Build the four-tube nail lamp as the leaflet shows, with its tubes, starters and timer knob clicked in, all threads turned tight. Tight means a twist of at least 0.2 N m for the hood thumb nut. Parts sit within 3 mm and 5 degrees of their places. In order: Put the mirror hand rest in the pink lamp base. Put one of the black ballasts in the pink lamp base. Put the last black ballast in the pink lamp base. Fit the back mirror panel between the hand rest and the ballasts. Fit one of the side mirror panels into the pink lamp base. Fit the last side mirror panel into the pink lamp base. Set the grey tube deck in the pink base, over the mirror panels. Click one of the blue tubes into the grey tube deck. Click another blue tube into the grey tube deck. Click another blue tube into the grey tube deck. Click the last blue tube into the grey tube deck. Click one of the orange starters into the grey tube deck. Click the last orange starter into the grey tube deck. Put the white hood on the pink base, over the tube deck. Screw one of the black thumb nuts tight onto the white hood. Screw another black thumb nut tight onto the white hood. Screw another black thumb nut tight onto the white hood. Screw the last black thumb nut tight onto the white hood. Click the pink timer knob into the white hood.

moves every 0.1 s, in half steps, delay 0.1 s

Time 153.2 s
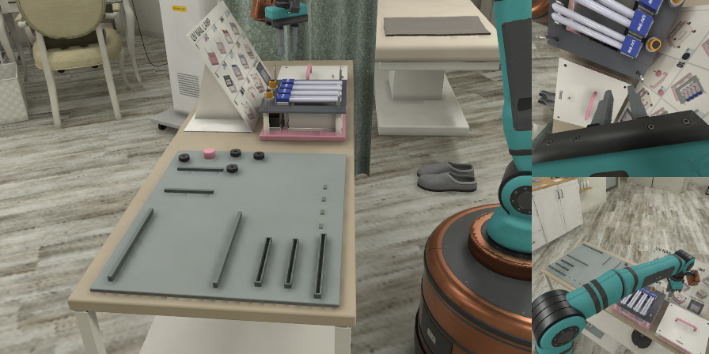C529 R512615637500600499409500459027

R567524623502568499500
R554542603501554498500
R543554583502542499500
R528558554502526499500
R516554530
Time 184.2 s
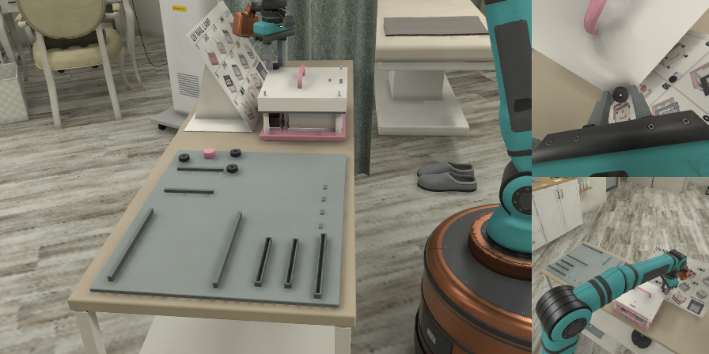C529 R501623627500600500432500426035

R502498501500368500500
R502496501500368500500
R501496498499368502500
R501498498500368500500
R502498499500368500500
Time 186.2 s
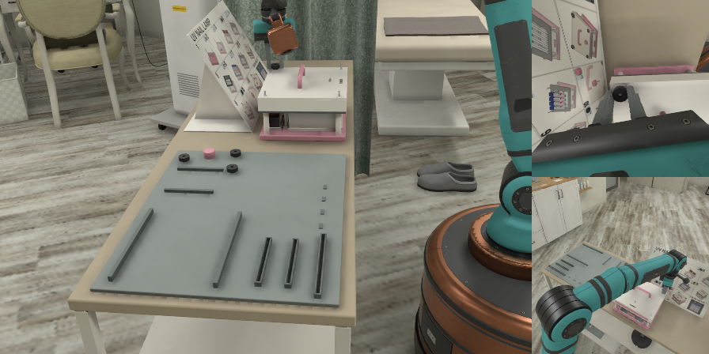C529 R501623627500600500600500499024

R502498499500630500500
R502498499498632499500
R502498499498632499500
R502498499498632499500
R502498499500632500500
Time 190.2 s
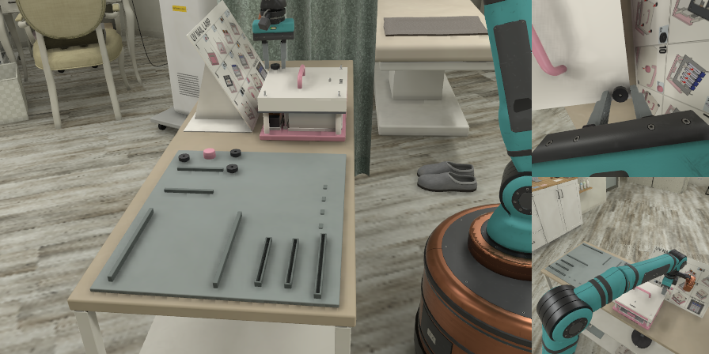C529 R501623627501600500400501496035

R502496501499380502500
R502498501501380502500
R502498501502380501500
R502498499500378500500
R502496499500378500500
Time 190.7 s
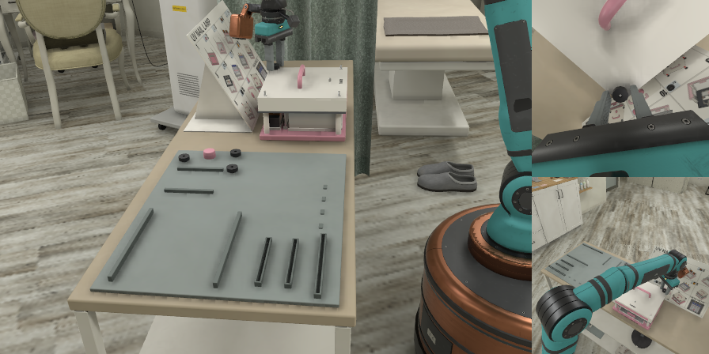C529 R501623627500600500446500416035

R502498501500378500500
R502496501499380502500
R502498501500386500500
R502498501500422500500
R502498499500462500500
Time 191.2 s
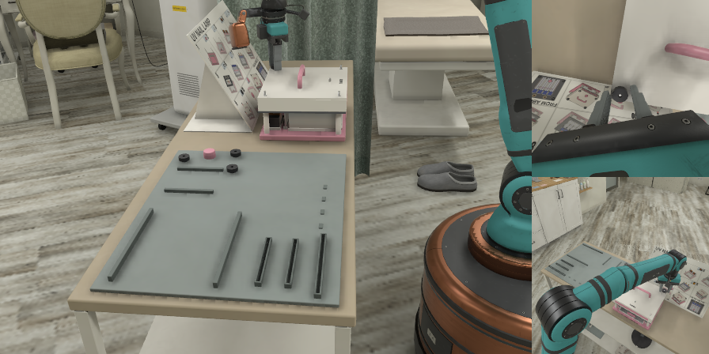C529 R501623627500600500537500407035

hold
hold
hold
R500498500500512500465
R500498500500528500500
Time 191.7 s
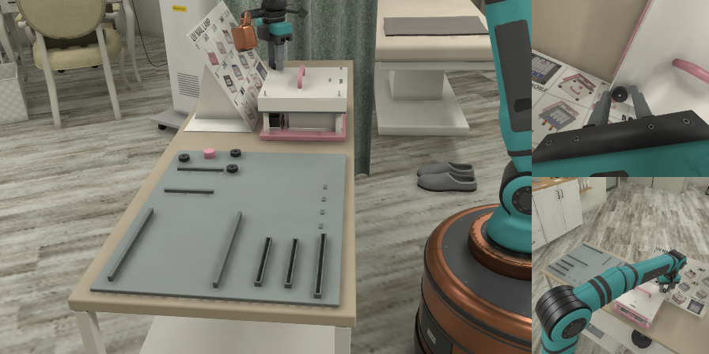C529 R501623627500600500552500414035

R502498501500560500500
R502496499500590500500
R502496499500610500500
R502496499500616500500
R502496499500616500500
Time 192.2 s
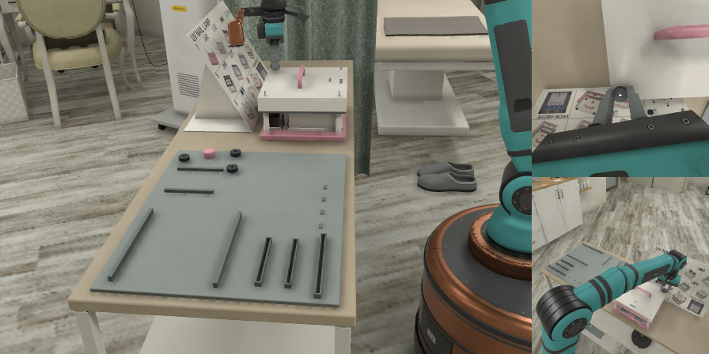C529 R501623627500600500495500400024

R502496499500616500500
R502496499500616500500
R502496499500616500500
R502496499500616500500
R502496499500616500500
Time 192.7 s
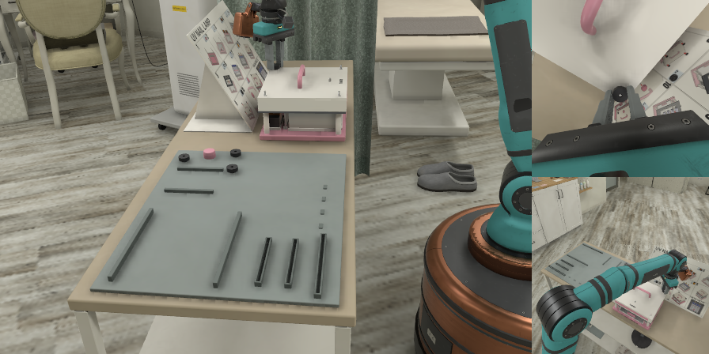C529 R501623628500600500418500443024

R502496499500616500500
R502496499500616500500
R502496499500616500500
R502496499500612500500
R502496499500596500500
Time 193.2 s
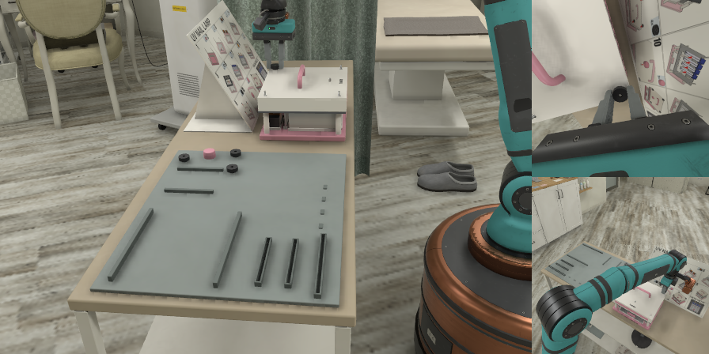C529 R501623628500600500405500530024

R502496499500576500500
R502496499500562500500
R502496499500556500500
R502496499500538500500
hold
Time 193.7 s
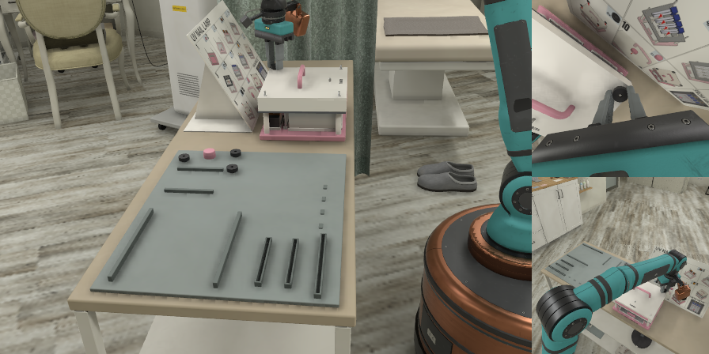C529 R501623627500600500436500577024

hold
R502496499500502500500
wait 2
R502496499500518500500
R502496499500536500500
R502496499500548500500
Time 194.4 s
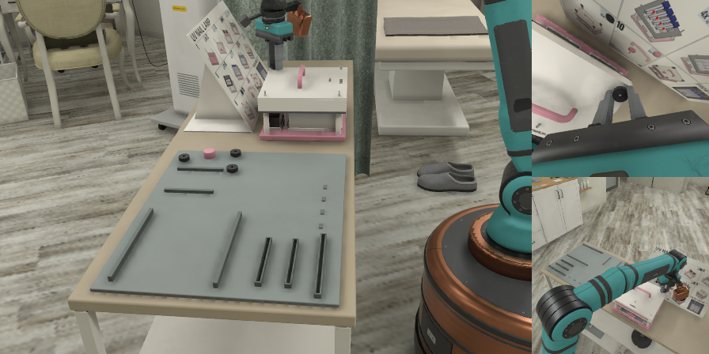C529 R501623627500600500441500580024

R502496499500548500500
R502496499500534500500
hold
hold
hold
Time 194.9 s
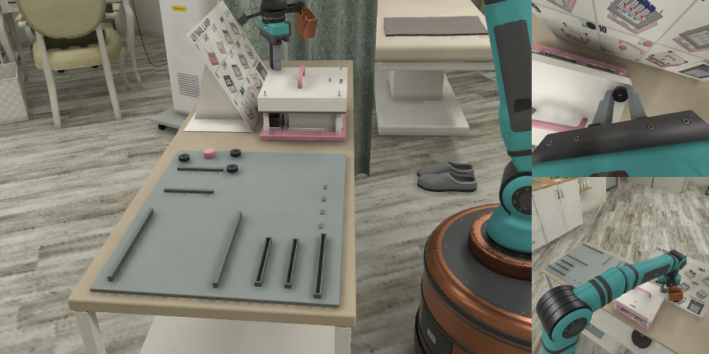C529 R501623627500600500465500594024

R502496499500502500518
hold
hold
hold
hold
hold
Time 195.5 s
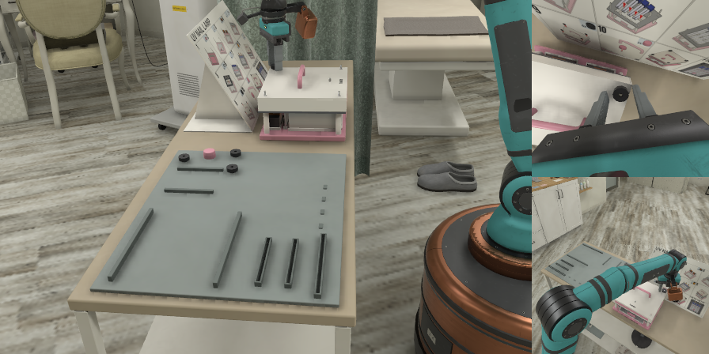C529 R501623627500600500466500594042

R502484501
R501468496
R495440482499490502500
R489422459499476502500
R477420427500450500500
R469432399500428500500
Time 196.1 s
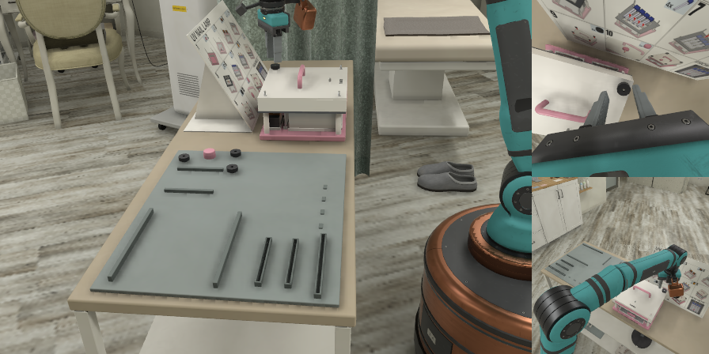C529 R500615625500600500461500592042

R462458387500412500500
R464478386500406500500
R466490393500406500500
R468496395500406500500
R469498399498406501500
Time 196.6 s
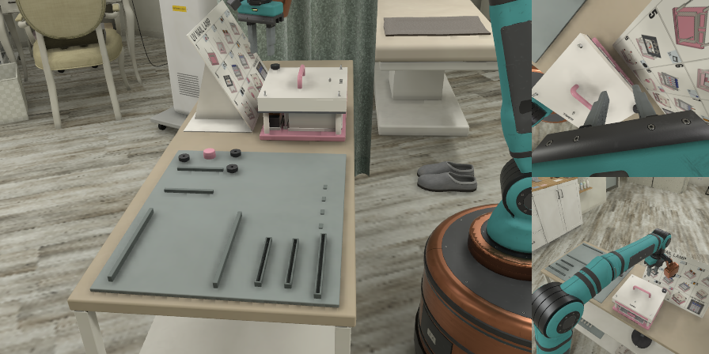C529 R492606601500600501413500550042

R470500402498406501500
R471502404498406501500
R471506404499406502500
R469518404499406502500
R471530406500408500500
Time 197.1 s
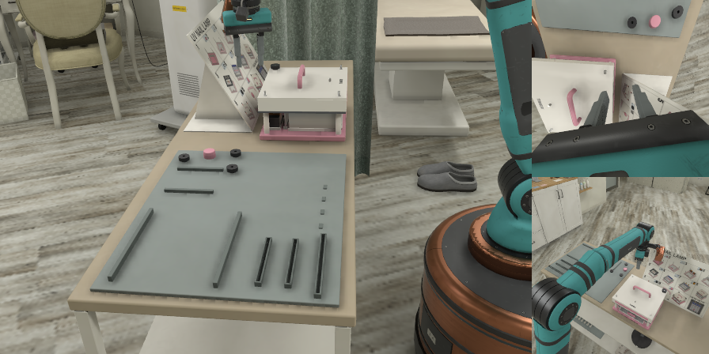C529 R485606579500600500403500478042

R470548408500408500500
R472564411498408499500
R474584416498410501500
R477596427498418501500
R484602446499442502500
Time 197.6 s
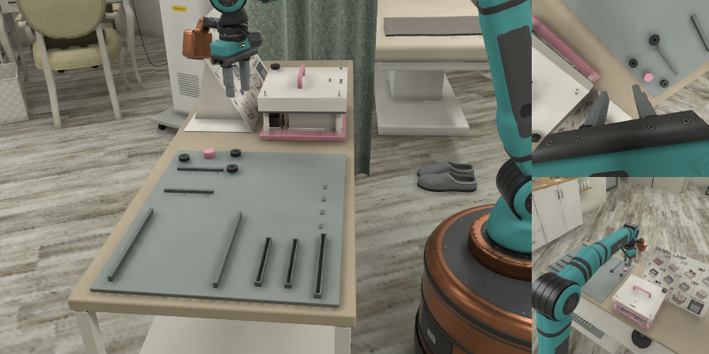C529 R478618558501600501443501418042

R490600462499468502500
R495584480499488502500
R499568489
R501548498
R502530501
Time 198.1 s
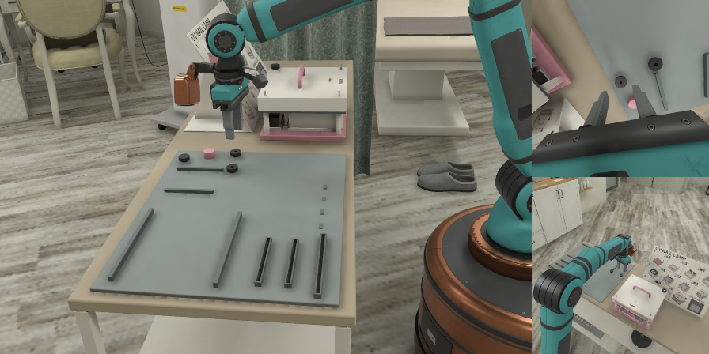C529 R475639549500600501468501405042

R502512501
hold
hold
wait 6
R501504502
R501516502
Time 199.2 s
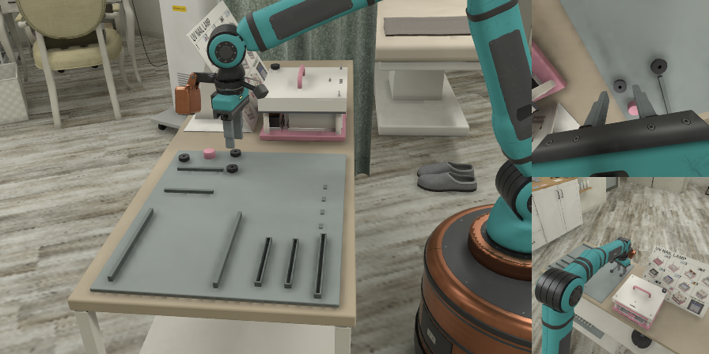C529 R475643549500600500467500406042

R502528501
R504534501
R504530501
R502522501
hold
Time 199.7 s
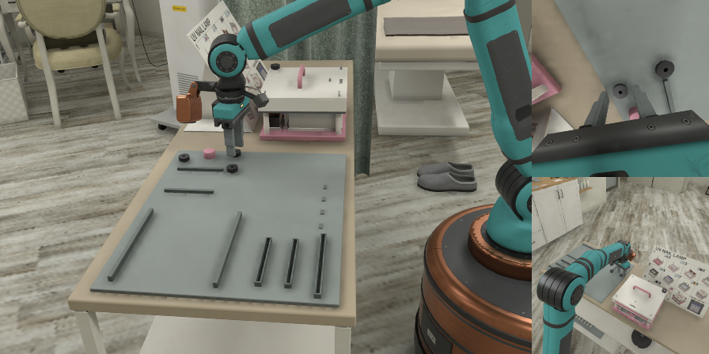C529 R475650549500600500467500405042

hold
hold
R504498501500500500460
R504498501500500500460
R502498501500500500468
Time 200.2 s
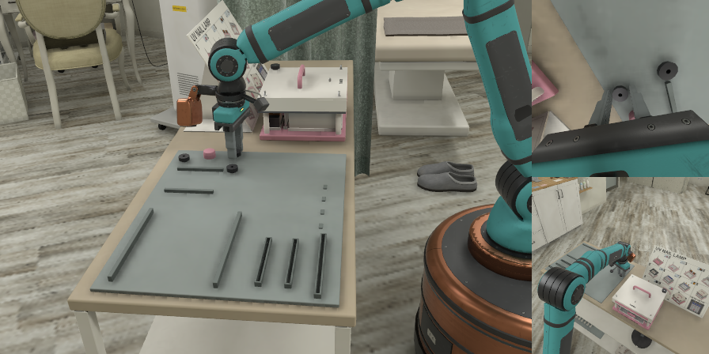C529 R475651549500600500467500405026

hold
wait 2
R504484501
R503466503
R510436507
R518410516500496500500
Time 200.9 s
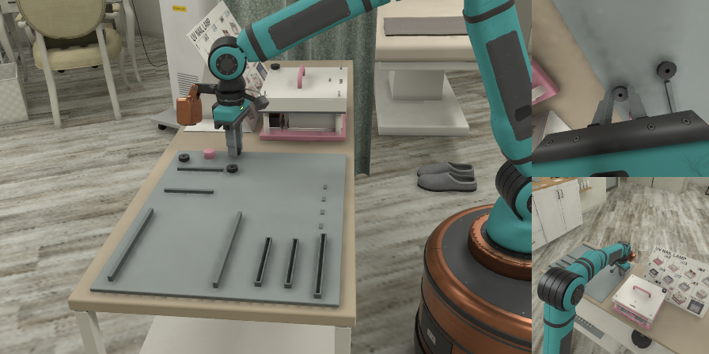C529 R475649549500600500467500405026

R536388533500478500500
R553380553500456500500
R570390568500432500500
R578408577500418500500
R580428577501410498500
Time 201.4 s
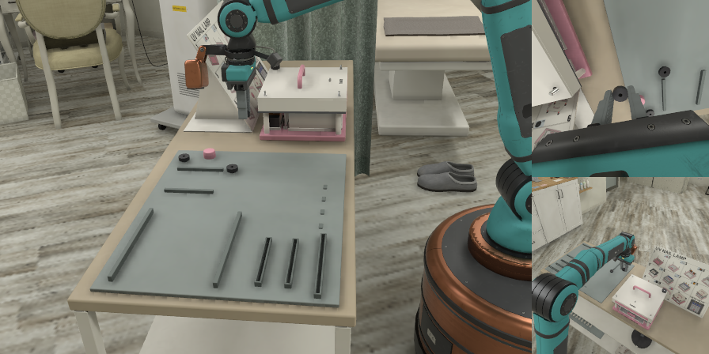C529 R483627558499600500490500400026

R577440578501408498500
R578450577501408498500
R576460576500408500500
R577468574500408500500
R576472576500406500500
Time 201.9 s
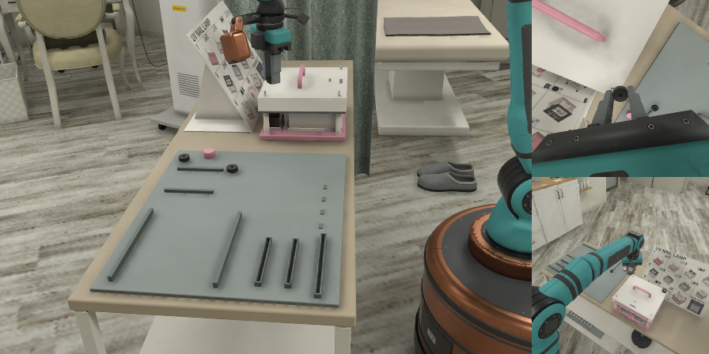C529 R500614575500600500558500419026

R577478574502406499500
R576482576502408501500
R578488577502408499500
R579492579501408498500
R583496580501408498500
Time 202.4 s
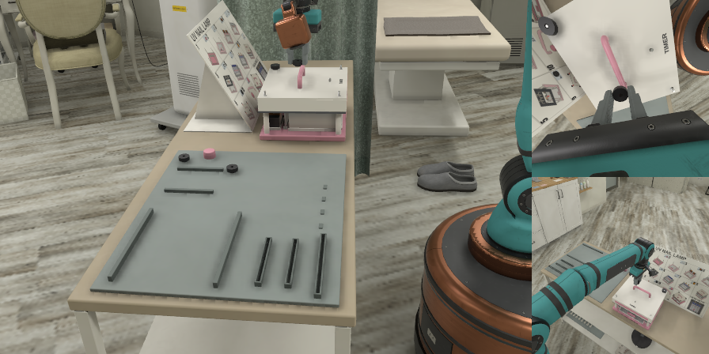C529 R517609592499600500598501478026

R584498583501408498500
R586500585502412501500
R586502585502416501500
R581512580502426499500
R571526570502440499500
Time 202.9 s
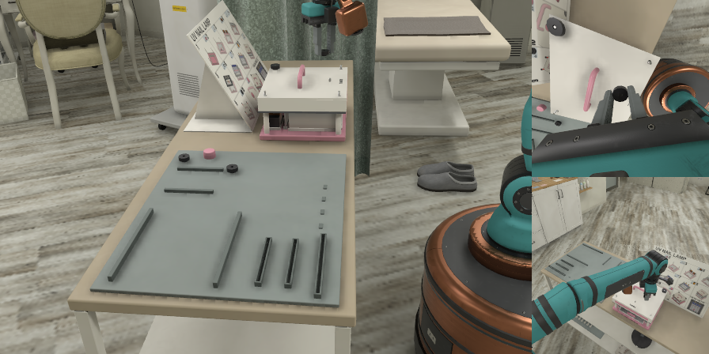C529 R536609610499600499588501547026

R552540552502458499500
R532544532502476499500
R516538515
R507528504
hold
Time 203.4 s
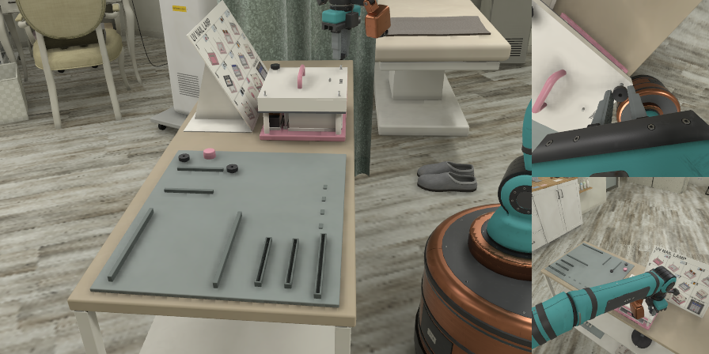C529 R546617621500600500569500572026

R501504498500500500500
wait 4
R501498498
hold
hold
R502500499
hold
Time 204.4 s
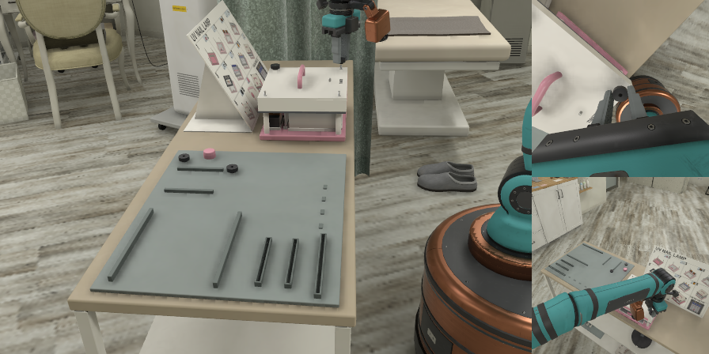C529 R546619621500600500569500572026

R502504499
R502506499
R502510499
R502510499
R500510500
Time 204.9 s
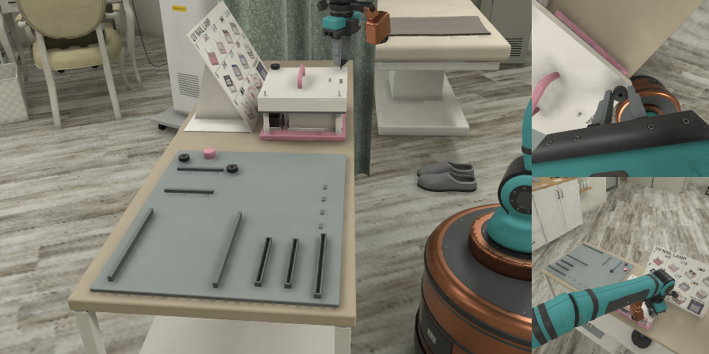C529 R547620621500600500569500572026

R500510500
R501508498
R502504499
hold
hold
R502502499500522500500
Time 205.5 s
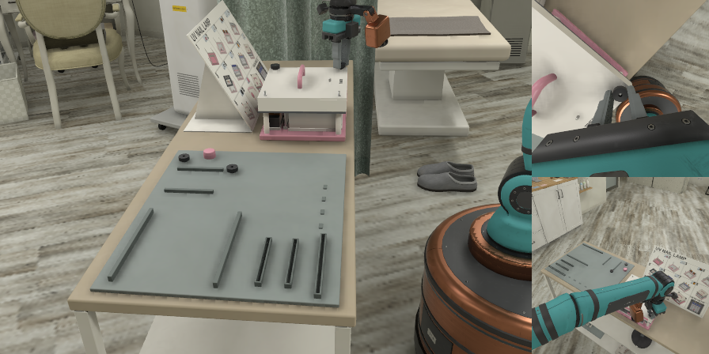C529 R546622621500600500569500572026

R502502499500550500500
R502502499500584500500
R502502499500608500500
R502502499500624500500
R502502499500630500500
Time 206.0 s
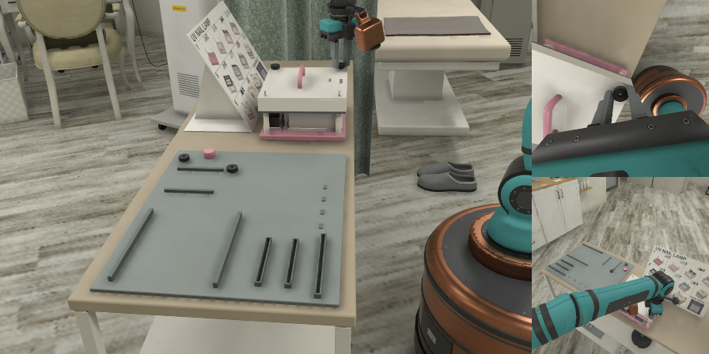C529 R546622621500600500593500536026

R502502499500630500500
R502502499500630500500
R502502499500628500500
R502502499500628500500
R502502499500628500500
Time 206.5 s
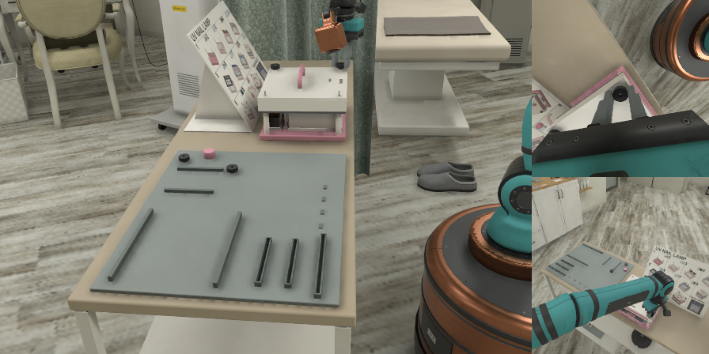C529 R546622621500600500580500440026

R502502499500630500500
R502502499500630500500
R502502499500630500500
R502502499500630500500
R502502499500630500500
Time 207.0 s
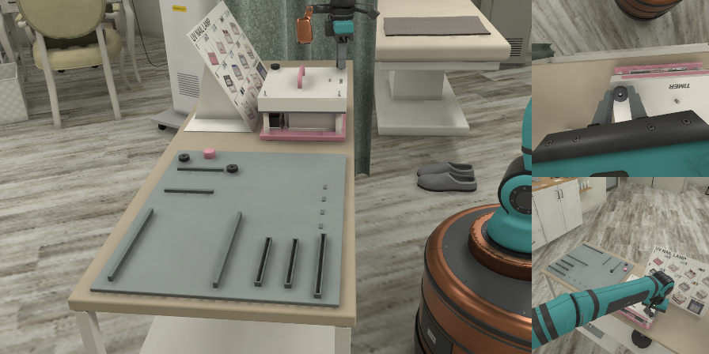C529 R546622621500600500493500400026

R502502499500630500500
R502502499500628500500
R502502499500628500500
R502502499500630500500
R502502499500630500500
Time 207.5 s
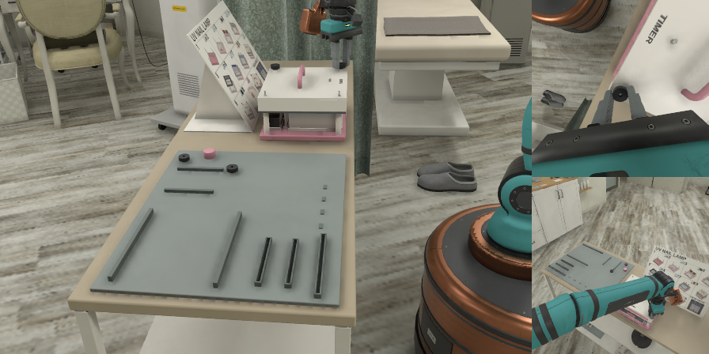C529 R546622621500600500412500453026

R502502499500630500500
R502502499500628500500
R502502499500630500500
R502502499500630500500
R502502499500630500500
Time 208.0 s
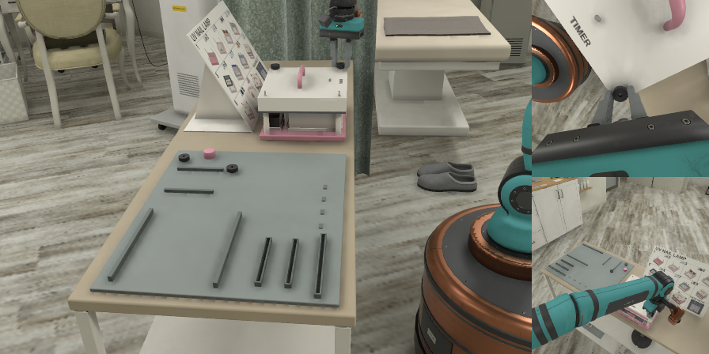C529 R546623621500600500413500550026

R502502499498628499500
R502502499498628499500
R502502499498630499500
R502502499498622499500
R502502499498586499500
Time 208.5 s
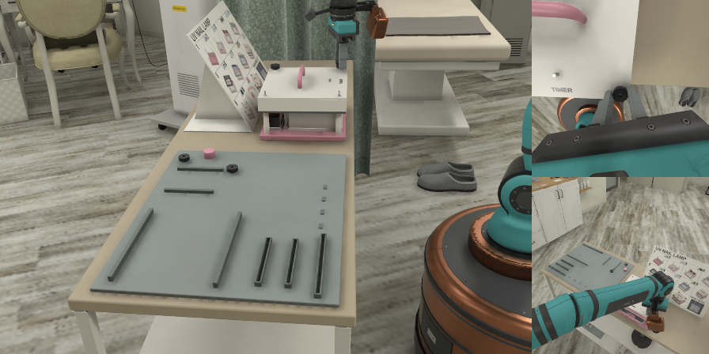C529 R546623621500600500496500600026

hold
hold
hold
R502500499500500500500
R502498499
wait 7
R502498499500498500510
R502498499500488500509
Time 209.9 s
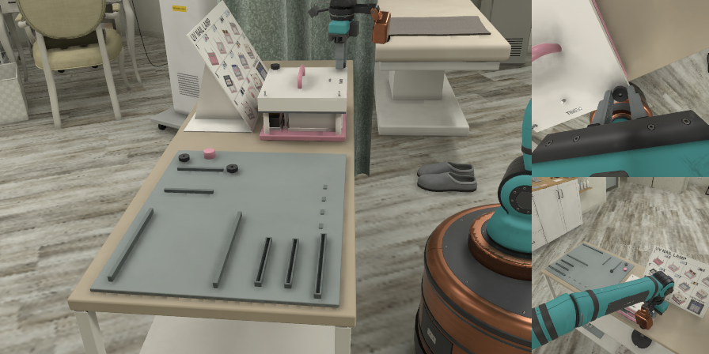C529 R546623621500600500533500594026

R502500499500472500500
R500500500500436500500
R500498500500400500500
R500498500500376500500
R502498499500368500500
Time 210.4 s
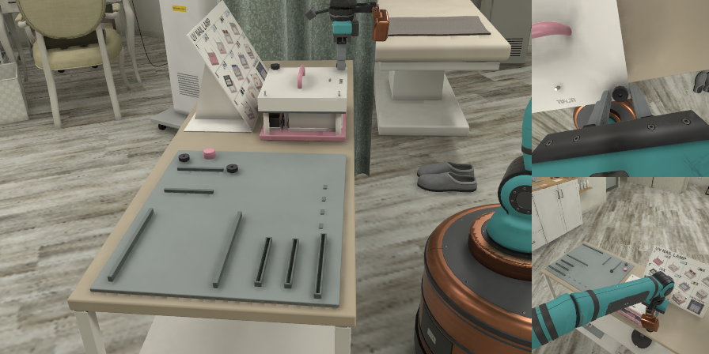C529 R546623621500600500499500600035

R502498499502368501500
R502498499502368501500
R502496499502368501500
R501498498500368500500
R501498498499368502500
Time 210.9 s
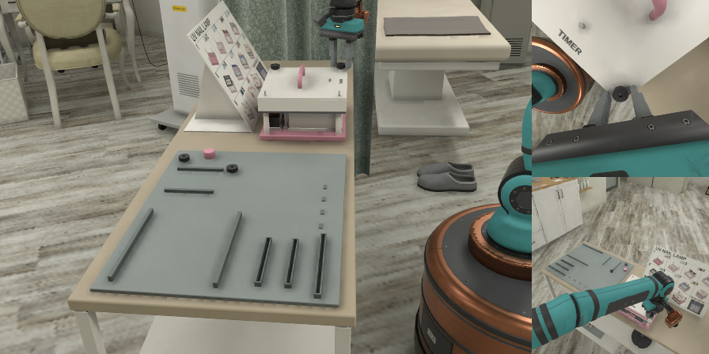C529 R547623621500600500413500550035

R501498498499368502500
R502498499499368502500
R502498501502368501500
R502498501502368501500
R502498499500368500500
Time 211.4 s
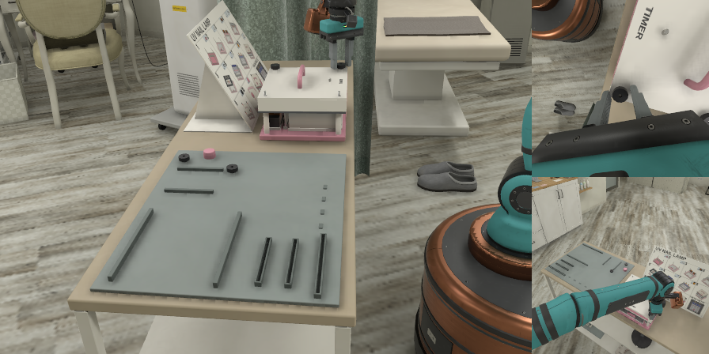C529 R546623621500600500413500450035

R502496499499368502500
R502498499499368502500
R502498501499368502500
R502498501500368500500
R500498500500368500500
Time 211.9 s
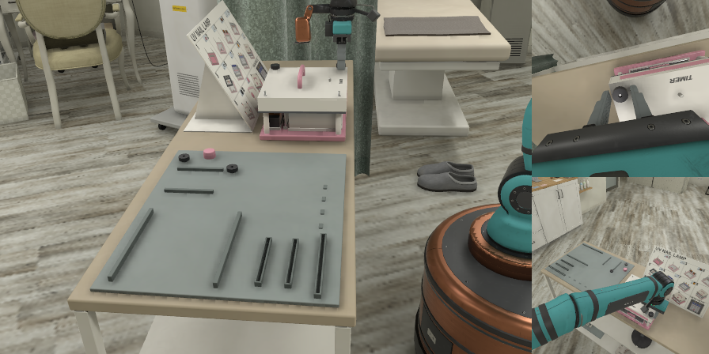C529 R547623621500600500499500400035

R501498498500368500500
R501498498500368500500
R502498499500368500500
R502498501500368500500
R502498501500374500500
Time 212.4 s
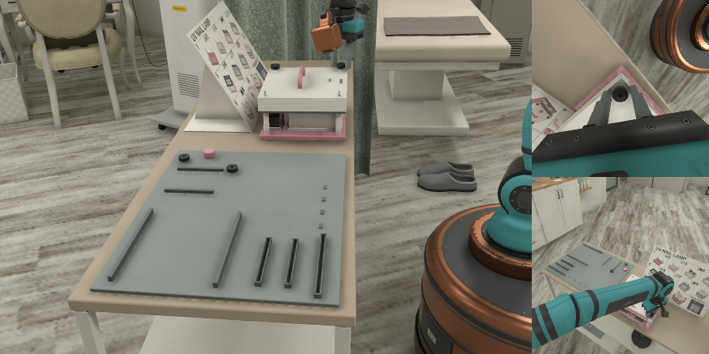C529 R546623621500600500586500449035

R500498500500414500500
R501498498500458500500
hold
hold
hold
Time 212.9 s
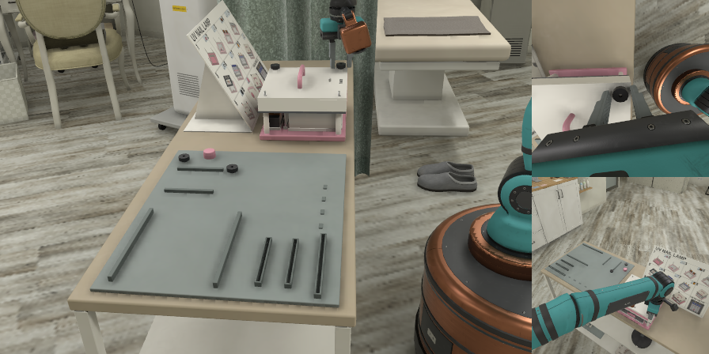C529 R546623621500600500600500506035

R502496499500512500465
R502496499500528500500
R502498499500564500500
R502498501500594500500
R502498501500616500500
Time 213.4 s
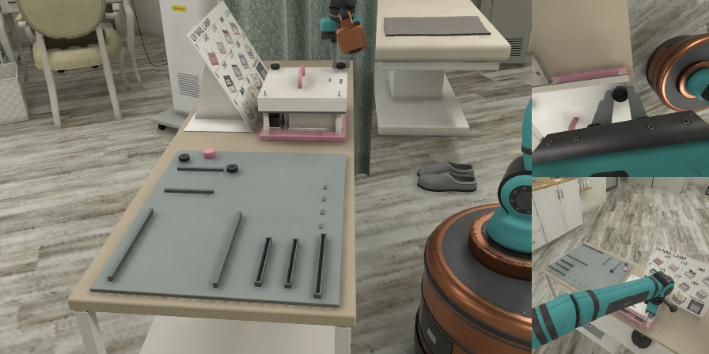C529 R546623621500600500599500489025

R502498499500622500500
R502498499500624500500
R502498499500622500500
R502498499500622500500
R502498499498622499500
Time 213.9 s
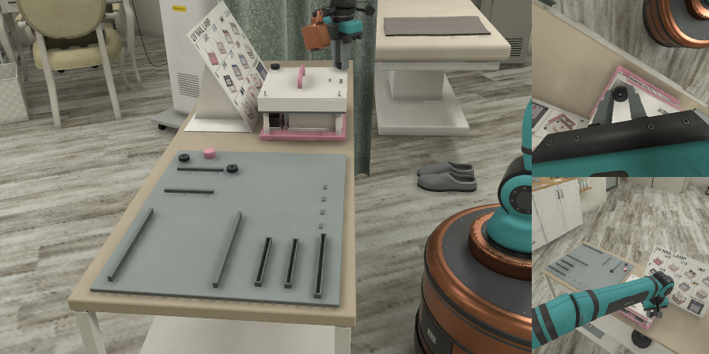C529 R546623621500600500550500413025

R502498499498622499500
R502498499500622500500
R502498499500622500500
R502498499500622500500
R502498499500622500500
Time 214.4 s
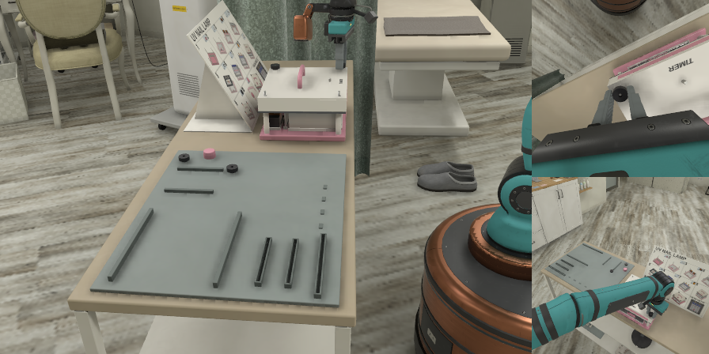C529 R546623621500600500458500409025

R502496499500622500500
R502496499500622500500
R502496499500622500500
R502496499500622500500
R502496499500622500500
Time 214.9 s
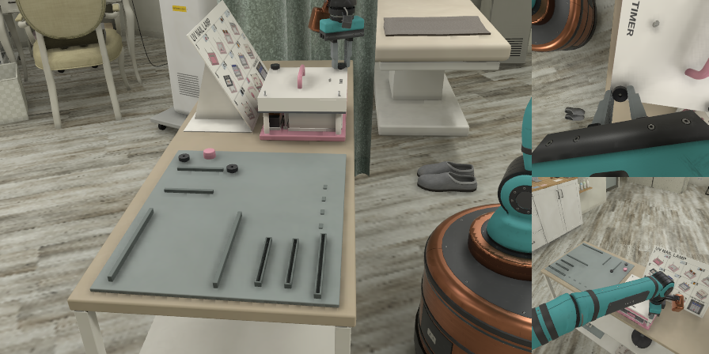C529 R546623621500600500401500483025

R502496499500622500500
R502496499500622500500
R502496499500624500500
R502496499498624499500
R502496499498622499500
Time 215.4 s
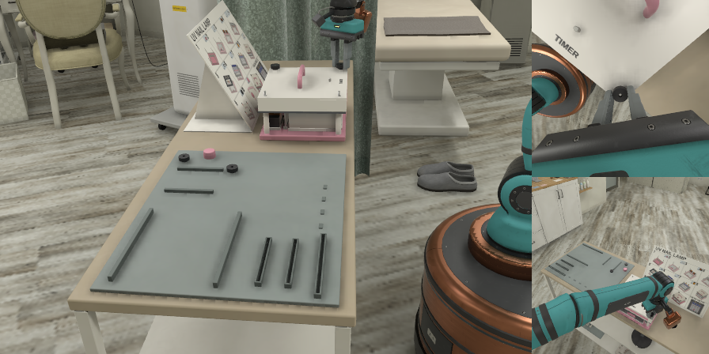C529 R547623621500600500430500571025

R501496498498622499500
R501496498498622499500
R501496498498616499500
R502496499498580499500
hold
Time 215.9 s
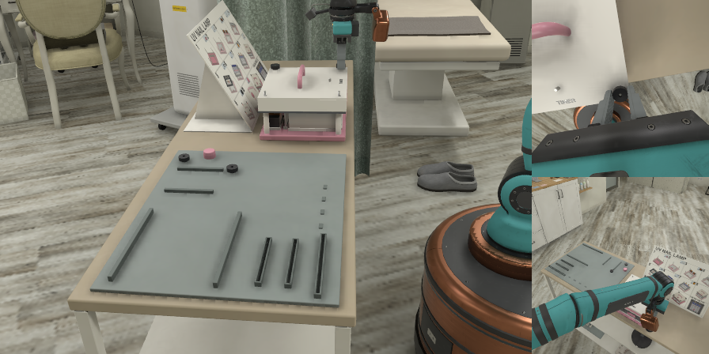C529 R547623621500600500518500598025

hold
hold
R501496498500500500500
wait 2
R502496499500488500510
R502496499500472500500
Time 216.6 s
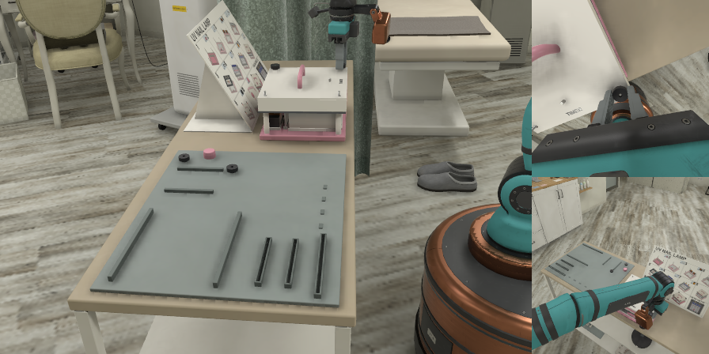C529 R547623621500600500534500594029

R502498501500438500500
R500498500500406500500
R500498500502386501500
R501498498502380501500
R502498499502378501500
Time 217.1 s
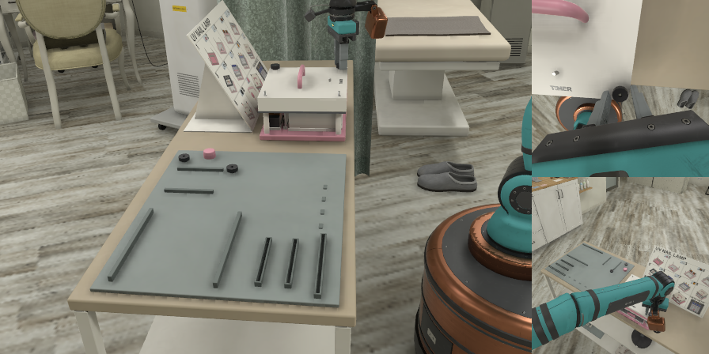C529 R546623621500600500474500596035

R502498499500378500500
R502498499500378500500
R502498499499378502500
R502498499499378502500
R502498499499378502500
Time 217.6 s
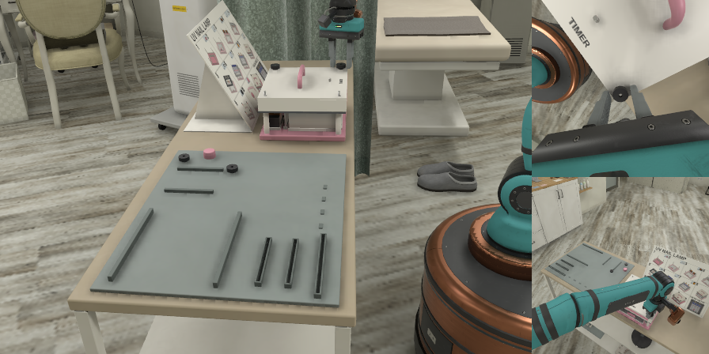C529 R547623621500600500406500534035

R500498500502378501500
R500498500502378501500
R501498498502378501500
R502498499500380500500
R502496499499380502500
